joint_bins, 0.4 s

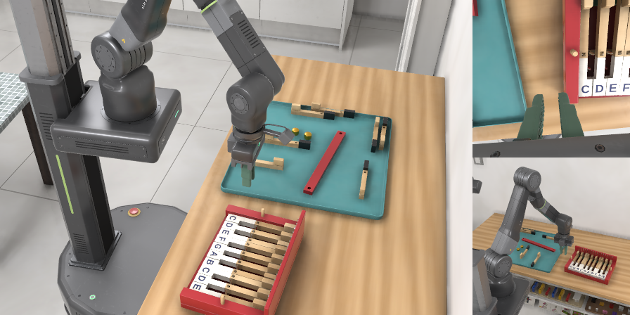R joints 25 40 97 0 42 -19, 439 -247 119, 0 0 -100, -10 -99 0, 17. Torso joints 483. Base. Camera 610 -1197 965, -16 76 -63, 98 20 -1

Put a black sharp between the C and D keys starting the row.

91 122 167 127 94 163 39 128 128 128 128
